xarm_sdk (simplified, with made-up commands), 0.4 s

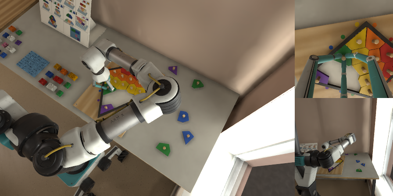R 438 -6 31, 6 4 -100, 82 -58 2, 11, tips 0 -12 199, 10 5 199, -10 6 199. Base. Camera 207 -473 941, 31 25 -92, 60 -80 -1
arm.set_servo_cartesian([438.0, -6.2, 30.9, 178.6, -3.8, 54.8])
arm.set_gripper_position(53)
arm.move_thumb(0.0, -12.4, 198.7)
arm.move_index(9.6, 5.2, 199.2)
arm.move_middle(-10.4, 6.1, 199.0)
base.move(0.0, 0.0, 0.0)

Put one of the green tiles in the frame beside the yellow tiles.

arm.set_servo_cartesian([438.0, -6.2, 31.1, 178.6, -3.8, 54.8])
arm.set_gripper_position(89)
arm.move_thumb(0.0, -16.2, 198.9)
arm.move_index(13.9, 7.5, 199.3)
arm.move_middle(-14.0, 8.0, 199.1)
